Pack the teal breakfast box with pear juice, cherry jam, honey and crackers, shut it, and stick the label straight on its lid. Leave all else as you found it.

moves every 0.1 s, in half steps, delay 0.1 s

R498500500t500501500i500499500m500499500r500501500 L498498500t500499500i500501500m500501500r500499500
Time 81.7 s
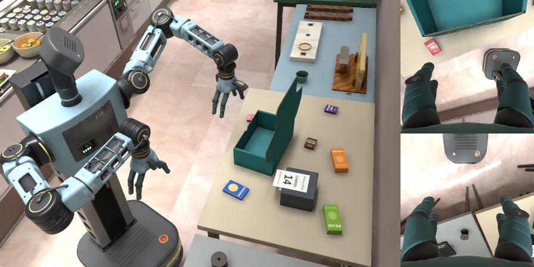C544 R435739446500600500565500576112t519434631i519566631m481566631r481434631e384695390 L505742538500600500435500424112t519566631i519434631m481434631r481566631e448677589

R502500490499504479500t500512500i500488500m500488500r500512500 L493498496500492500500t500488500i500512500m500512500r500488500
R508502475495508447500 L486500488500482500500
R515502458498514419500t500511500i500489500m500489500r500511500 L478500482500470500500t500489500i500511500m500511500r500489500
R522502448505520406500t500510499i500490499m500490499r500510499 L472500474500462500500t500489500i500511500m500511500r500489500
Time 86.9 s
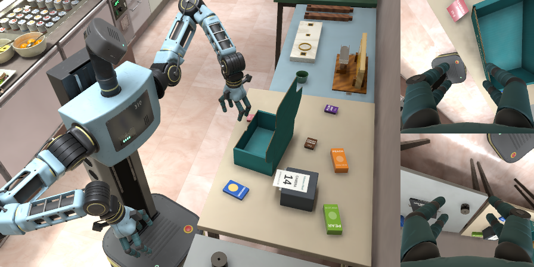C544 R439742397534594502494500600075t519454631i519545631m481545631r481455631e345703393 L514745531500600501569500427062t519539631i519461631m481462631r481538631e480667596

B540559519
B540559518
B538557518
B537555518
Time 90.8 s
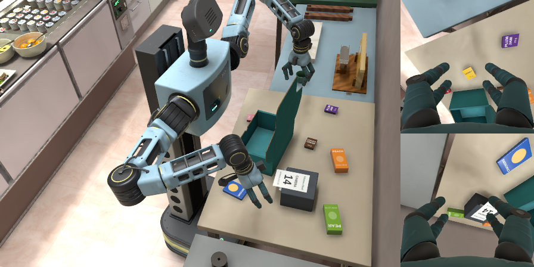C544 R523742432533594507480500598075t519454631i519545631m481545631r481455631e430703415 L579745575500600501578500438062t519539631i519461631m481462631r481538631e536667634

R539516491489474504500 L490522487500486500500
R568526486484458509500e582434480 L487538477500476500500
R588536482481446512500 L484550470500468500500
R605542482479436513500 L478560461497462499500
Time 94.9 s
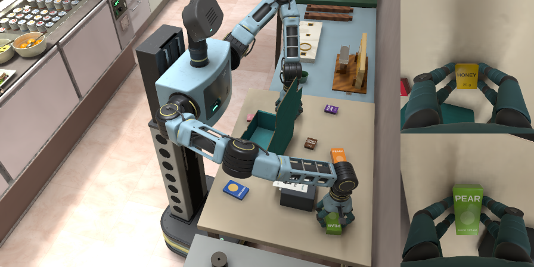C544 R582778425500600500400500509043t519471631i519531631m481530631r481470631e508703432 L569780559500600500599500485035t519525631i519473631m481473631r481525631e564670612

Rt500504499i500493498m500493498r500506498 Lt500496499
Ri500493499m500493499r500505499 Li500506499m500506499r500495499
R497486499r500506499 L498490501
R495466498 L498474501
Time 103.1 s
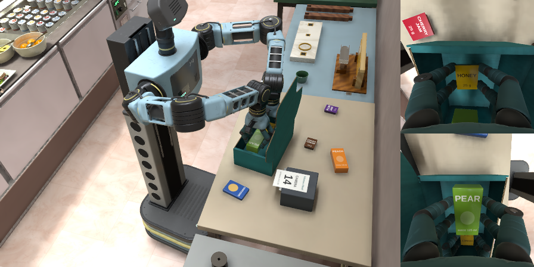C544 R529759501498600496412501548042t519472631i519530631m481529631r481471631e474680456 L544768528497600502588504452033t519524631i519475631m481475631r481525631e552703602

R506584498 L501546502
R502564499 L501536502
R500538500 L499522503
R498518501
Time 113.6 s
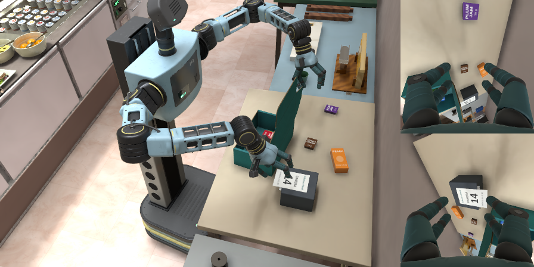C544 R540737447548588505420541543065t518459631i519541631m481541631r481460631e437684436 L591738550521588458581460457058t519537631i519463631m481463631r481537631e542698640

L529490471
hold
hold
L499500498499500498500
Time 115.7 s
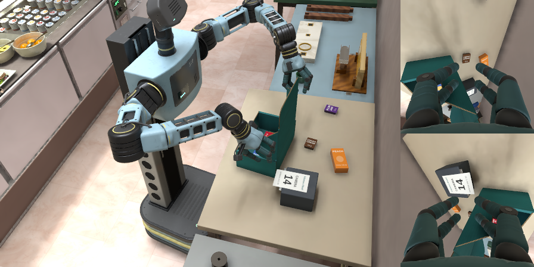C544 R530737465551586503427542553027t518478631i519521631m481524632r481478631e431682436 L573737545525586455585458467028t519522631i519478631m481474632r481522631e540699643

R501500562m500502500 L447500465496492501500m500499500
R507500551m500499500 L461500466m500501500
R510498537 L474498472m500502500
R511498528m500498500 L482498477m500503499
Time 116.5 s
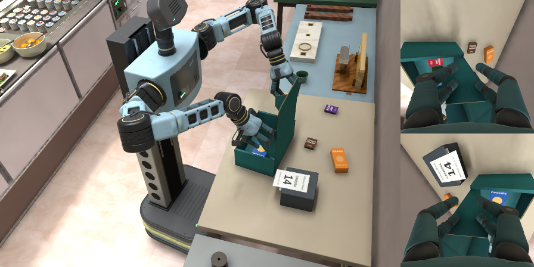C544 R531737479552585502430542558028t518477631i519522631m481525632r481477631e438677438 L563737537527585455587458472028t519522631i519478631m481475631r481522631e543697638

R494502442516454502500 L544502534492546514500m500503500
R504502434520440503500 L557502529490560519500
R528502440522434502500m500499500 L566502509488568520500e515510477
R545500450523434499500 L567500489488566518500
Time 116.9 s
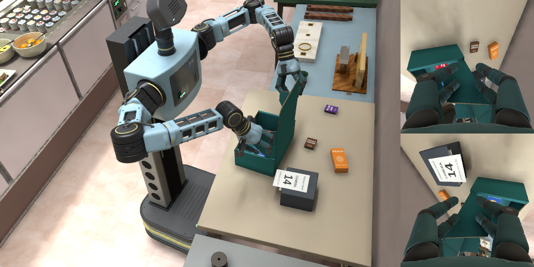C544 R531737472548585519418536545028t518477631i519522631m481523631r481477631e432684435 L568737541510585449582463455029t519522631i519478631m481478631r481522631e541700642

R544500470518450497500 L550498480490550513500m500499500
R528498485512468497500 L528498485492530507500
L508496493497514503500
hold
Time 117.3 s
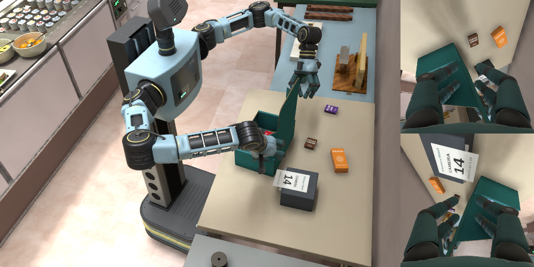C544 R538738465539582542408532522028t518477631i519522631m481522631r481477631e439689434 L577738539485582445567467434029t519522631i519478631m481478631r481522631e545701635

L496496501
hold
hold
L500500500
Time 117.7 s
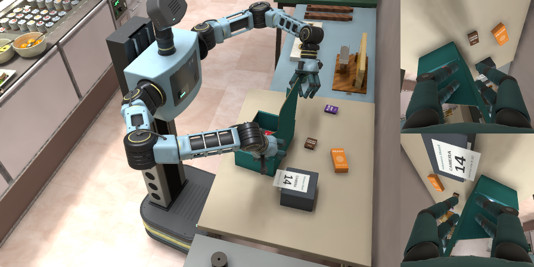C544 R537737466538582544408533519028t518477631i519522631m481522631r481477631e440690435 L577737539483582445566467432029t519522631i519478631m481478631r481522631e545701634

R500498506t500490500i500511500m500511500r500490500 L497500497t500511500i500489500m500489500r500511500
R503498514501498502500 L492498490501500502500
R504498526 L480498482m500491500
R503498540 L465498477
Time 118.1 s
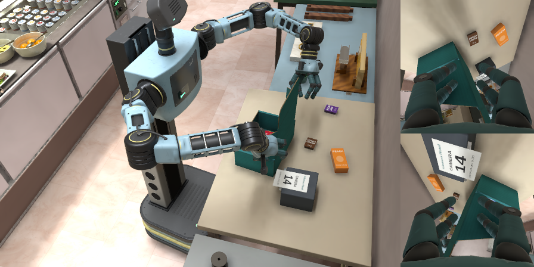C544 R538737466538582544407532519042t518470631i519529631m481529631r481471631e441690435 L577737538483582445566468432043t519530631i519471631m481471631r481529631e546701633

R502498549 L457498472
R505498550 L455498468
R512498551494484502500 L460498460505516496500
R522498551485454506500 L468498450513546490500
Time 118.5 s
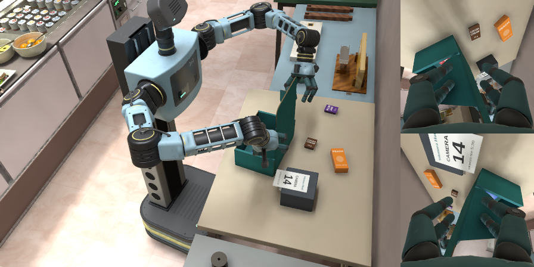C544 R539737474537582544407532518049t518468631i519533631m481533631r481467631e444688436 L570737533483582445566468432050t519533631i519467631m481467631r481533631e547700631

R524500551477432507500e598484541 L470500452519568484500
R517504549472424505500 L469504459520576479500
R500510545473436498500 L463508476512564476500
R480514538479458489500m500498501 L459514495501542476500
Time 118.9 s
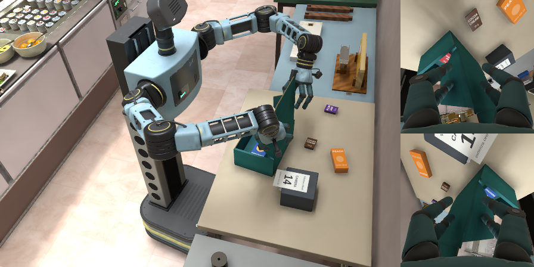C544 R542738482518588543406528481049t518467631i519533631m481535631r481467631e458686442 L566738526474589462535472411050t519533631i519467631m481465631r481533631e551698616

R469520531484476482500m500497501 L458520508493522477500m500502500e494498528
R461528526487488477500 L457528517488512475500
R459534522487492473500m500496500 L457534521485508474500m500503500
R455542518486494469500m500496500 L459542527483506472500
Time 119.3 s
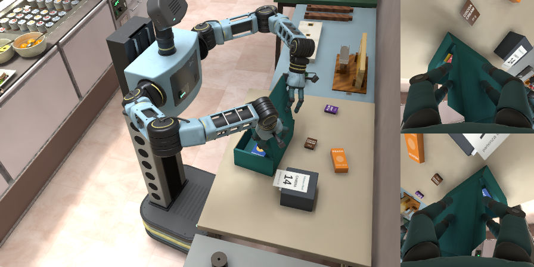C544 R538741486519591538412533465049t518467631i519533631m481535631r481467631e456685441 L560740526479591463518467408050t519533631i519467631m481465631r481534631e550698620

R458544514488496468500 L463546527481504473500r500499500
R461546509488496468500m500496500 L472548526481504473500m500503500r500498500
R470542505491498471500 L479542523482504477500r500497500
R478534504493498477500 L488534518486502482500m500503500
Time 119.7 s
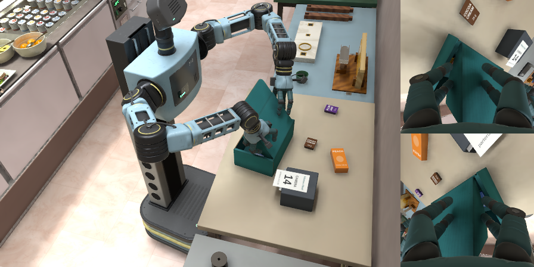C544 R532748488534589531420545459049t518467631i519533631m481534631r481466631e446687437 L554747530493589454509455411050t519533631i519467631m481466631r481535631e547701631

R486522503r500503500 L492524512491500488500m500504500r500496500
R492512501498500494500
Lr500495499
Rm500497499r500504500 Lr500494499
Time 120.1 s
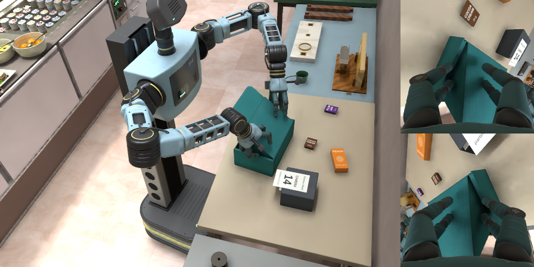C544 R529752489543586529426551457049t518467631i519533631m481533632r481465631e442689435 L553752533500586449505449414050t519533631i519467631m481467631r481536631e544703637

L500500500500500500500
Rr500505500 Lr500494500
Lr500493500
R500498500t500505500i500494500m500498500r500502500 L498498501
R499488492501500508500i500490500m500499500r500501500 L502488506505500507500
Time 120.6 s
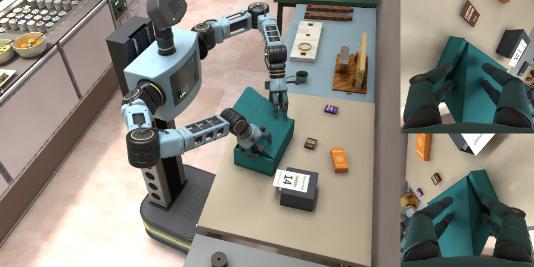C544 R529752489543586529426551457049t518467631i519533631m481533631r481465631e441689435 L553752533500586448505448414050t519533631i519467631m481467631r481535631e544703637

R496474480507502517500t500505500i500495500m500499500r500499500 L511474513510496515500r500493499
R494456453519514527500t500505500i500496500m500499500r500501500 L531462524513482538500
R490442431534528536500t500505500i500496500m500499500r500501500e482496498 L548456530515464559500r500492499
R476422428536540542500t500503499i500495499m500495499r500506499 L554460528516452573500m500501500
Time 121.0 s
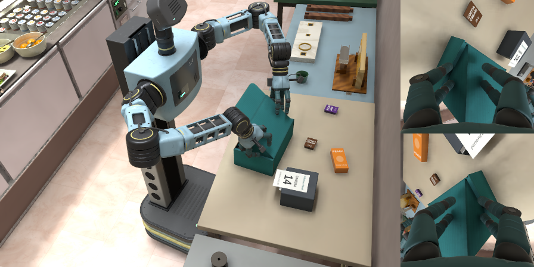C544 R529749485537588531421547461037t518473631i519526631m481533631r481464631e441688435 L555749534494588452511453413050t519533631i519467631m481468631r481532631e544702636

R456404442531546546500t500511497i500482495m500480496r500520496 L552466518519450581500m500498500r500501500
R430390476517544543500t500501500i500499500m500495500r500510500 L545478506522452584500r500504500
R411384509503538540500m500496501r500504501e472476505 L536490494527454584500r500505500e529502426
R398382531491532538500t500499501i500503502m500499501r500501501e463448515 L530500484530456583500
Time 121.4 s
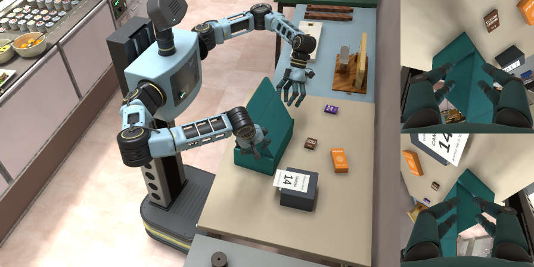C544 R523735475524589540405531489018t518481629i519515629m481521629r481477629e435686435 L563743538468584456552476418050t519533631i519467631m481468631r481529631e547702631

R394384542487530537500t500498501i500504502m500499501r500501501 L525504477532458582500
R402386556483530539500 L524508473533458584500r500501501
R419394573482532541500m500501500 L523510472533458584500
R466418599483534543500i500501500 L521512470533458584500
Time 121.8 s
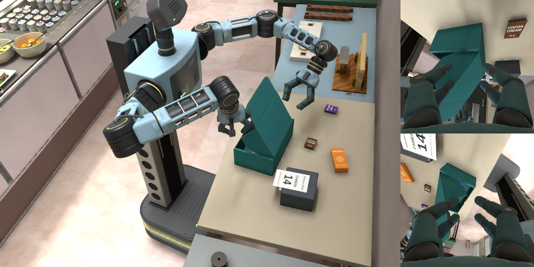C544 R505713483510595530401508508028t518478631i519522631m481522631r481477631e430674439 L568743534438566458572527436050t519533631i519467631m481468631r481533631e552706613

R514448623483534543500e608402582 L517514467533460584500
R552474638484532541500e638408605 L505518459533460584500
R573488643484530536500e646428621 L493522449532460582500
R576496638485528534500e640454627 L478524440531466574500
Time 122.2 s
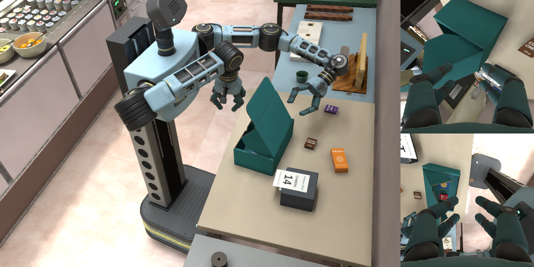C544 R505705499494598521404489525028t518477631i519522631m481523631r481477631e443662449 L570745529423543453562566458050t519533631i519467631m481467631r481533631e552711601

R571500627488526529500 L470522439527472563500
R559502606490522523500 L473516453519480542500
R546502583492518518500 L480508471510488524500
R530502555495512510500
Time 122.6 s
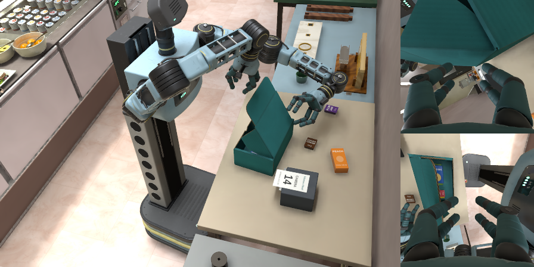C544 R517704519478596515412474540029t518477631i519522631m481523631r481477631e464656469 L567748519419521445538590479050t519533631i519467631m481467631r481533631e550719593

R517502532498506505500
hold
hold
hold
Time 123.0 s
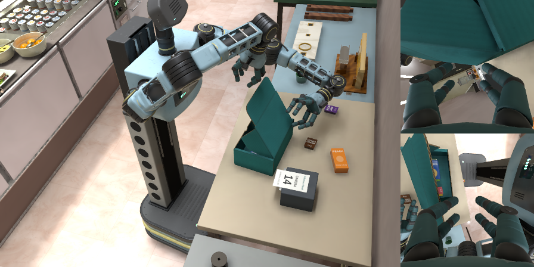C544 R521704527474596514416470545029t518477631i519522631m481523631r481477631e471657478 L566749518420518443534592482050t519533631i519467631m481467631r481533631e549720593

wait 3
L496498500
R495500498
hold
hold
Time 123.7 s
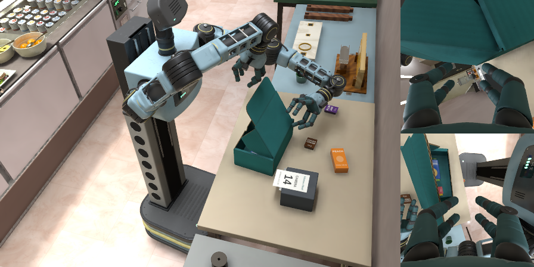C544 R521704527474596514416471545029t518477631i519522631m481523631r481477631e471657477 L566749518420518443534592482050t519533631i519467631m481467631r481533631e549720593

hold
R505506496506498509500 L466498479503502501500t500506500i500494500m500494500r500506500
R510516494508498516500 L444498462504504500500t500518500i500482500m500482500r500518500
R512524493508498516500 L445498464504504499500t500524500i500476500m500475500r500524500
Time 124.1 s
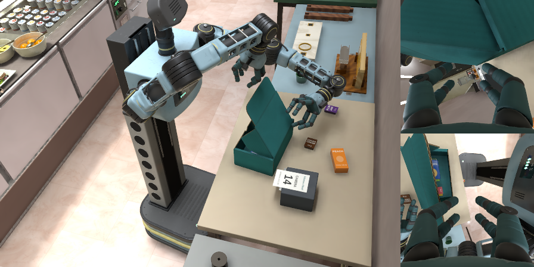C544 R521704526473595514416470545029t518477631i519522631m481523631r481477631e471657477 L565749517420518443534592482052t519534631i519466631m481467631r481534631e550720593

R507528495503498507500 L466498479500504496500
R491534504499498496500 L482500492500504494500t500514499r500512499
R473538513494500490500 L487498501497504493500t500507499
R458546519491500482500 L490498502497504493500t500501500
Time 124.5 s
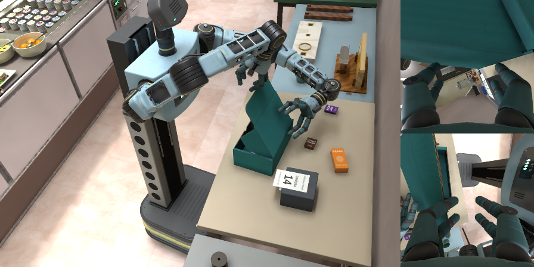C544 R523709526467593517417463542028t518478631i519522631m481523631r481478631e475661477 L559749512419520445535592482097t518558631i519444632m481444631r481556632e550720595

R452558521489500477500 L493498503497502493500
R450576522486500471500r500497500e459470488 L494500500498504490500t500497501
R452592521485500467500t500495501 L494500500497504488500
R458606519482500466500r500494501 L492500501497506488500t501496501
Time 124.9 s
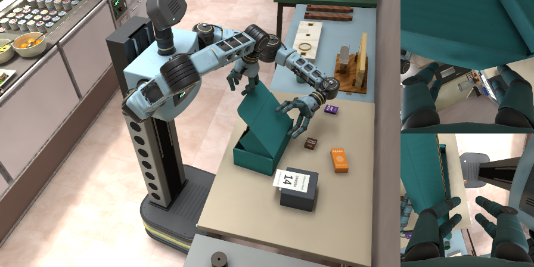C544 R516717530479597511413477544024t518482630i519522631m481523631r481482630e469657474 L557748513419523446539590480102t518561630i519442631m481442631r481558631e550719596

R468612512482500466500t500491502r500492502 L488502503497506488500
R483612505489500477500t500490502r500490502 L486502503499508486500t502493502
R494606500t501489502r500490502 L486502503498508484500t502492502
R507592495502500499500r500492502 L486500503498506484500t502494501
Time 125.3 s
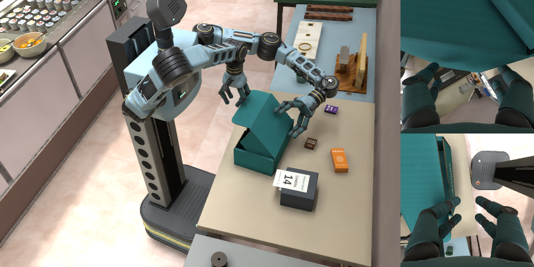C544 R510735532498600501411498546026t518479631i519522631m481523631r481480630e465653477 L557749513419529449546586476101t518560631i519442631m481442631r481558631e551718597

R515580490504500505500 L486500503496506484500
R517568489508500514500t500499500i500499499m500499500r500499500 L484500504496508480500
R513558490510500520500t499506499i500493498m500493499r500509498 L483502505494510474500
R508546493514500525500t499512497i500486495m500486496r500517495 L481502505495510472500
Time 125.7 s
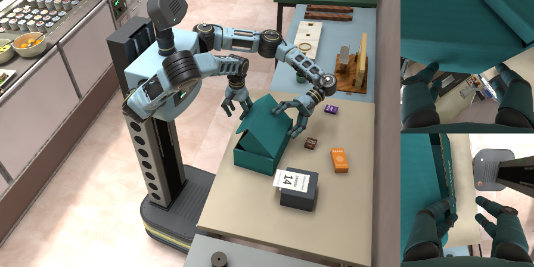C544 R512749531496600502411496546032t519473632i519522631m481523631r481473632e472657478 L555749513421536451554580473099t519557631i519442631m481442631r481558631e551716599

R503536497514500525500t500514495i500482493m500481493r500521493 L481504505495510472500t500497501
R499528498514500525500t500509497i500490497m500489496r500513496 L483504505495508472500
R496524500513500523500t500492502i500512504m500511503r500490503 L484506504496508474500
R492522501510500520500t500487504 L484506504495506472500
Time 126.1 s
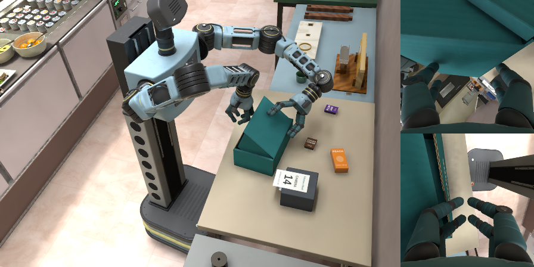C544 R513755531483598509413480545002t519488627i519507626m481507626r481492626e478666475 L553750514425548454564569467099t519557631i519442631m481442631r481558631e552713603

R491520504508500516500t500486504i500514504 L483508505493506472500t499498501
R489518504506500510500t500490502 L483508507493506472500
R489512504505500507500 L485508506492504475500e501482523
R491506504e504506500 L487506505t500499500e500486515
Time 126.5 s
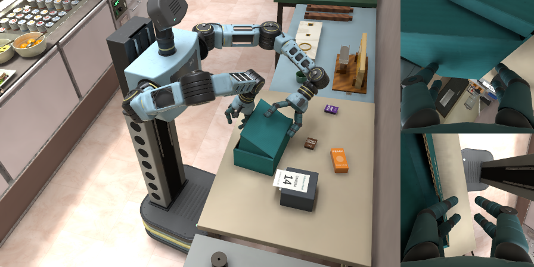C544 R512759531473595514415469544029t519476632i519521631m481521631r481478631e481671474 L551752515432557454573557463099t519556632i519442631m481442631r481558631e552710607

R494500502501500502500e503502503 Lt500499500e500492506
R498498501t500499500e501498504 L494504502499502496500t500500499
hold
Rt500501500
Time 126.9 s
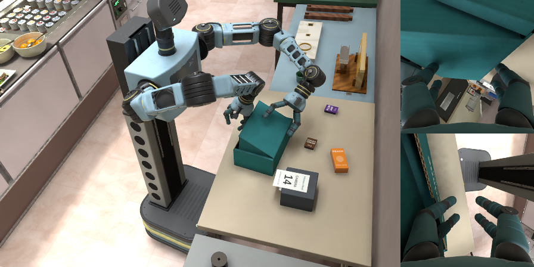C544 R511760532471594515416467543032t519474632i519522631m481522631r481478631e481672474 L550752515435561454576552461098t519557631i519442631m481442631r481558631e552708609

L496502500t500501501
R492488501t500499499i500501500m500502500r500499500 L494502500498502494500t500501501
R474478504t500499499r500498500 L491504499496502491500
R460466492 L487508501495504483500
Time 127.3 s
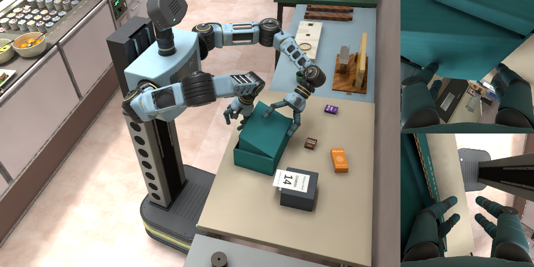C544 R510760532471594515416467543031t519475632i519522631m481522631r481478631e481672474 L550752515435561454576551461100t518558631i519442631m481442631r481558631e552708609

R457462467501498497500i500501500 L486510501492504475500
R463458433506492489500t500501500 L484512502492504469500t500500499
R469454400515482479500 L484514502491502465500
R480454383525472464500 L484514504490502463500
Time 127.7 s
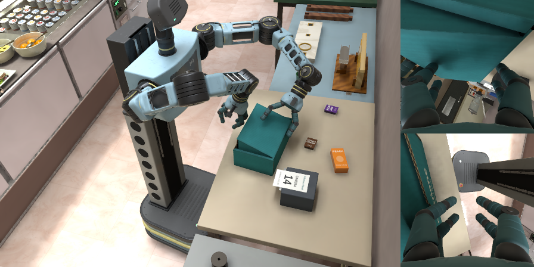C544 R505755528473595516415469542033t519475631i519523631m481524631r481476631e475667468 L548754516442567453581541457100t518558632i519441631m481442631r481558631e552707612

R492462376531464453500 L484514504490502463500
R504474378534458444500 L486514503489502468500i500501500
R516488382534456439500 L488514503489502472500i500501500
R524500387531456436500 L493510503491500478500
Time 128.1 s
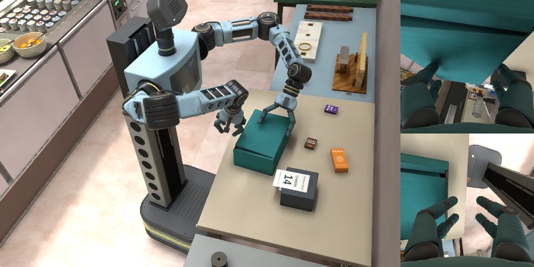C544 R504748509492596528404485522032t519476631i519524631m481524631r481476631e453670447 L547756516456574450587521455100t518558631i519442631m481442631r481558631e551705617

R530510391528458435500e379594438 L494508502492500484500
R534516394525460432500e393594456 L494506502494500490500
R536520395523460428500e407590472
R536524395521464427500 L506486510498500490500
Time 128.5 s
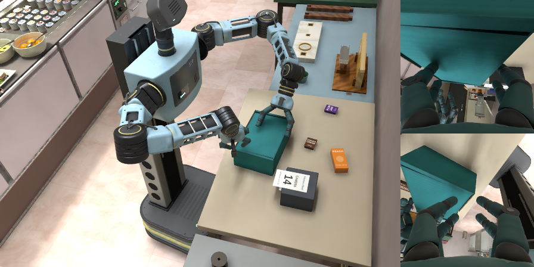C544 R509749491516587547402519498032t519476631i519524631m481524631r481476631e432686435 L546758516463576447588510454100t518558631i519442631m481442631r481558631e550705620

R537528393518466426500 L521456526501502480500
R539530392515470423500 L542428546511504479500
R540532394512472422500 L553414563532506489500
R541534398509476419500 L560418571548506502500
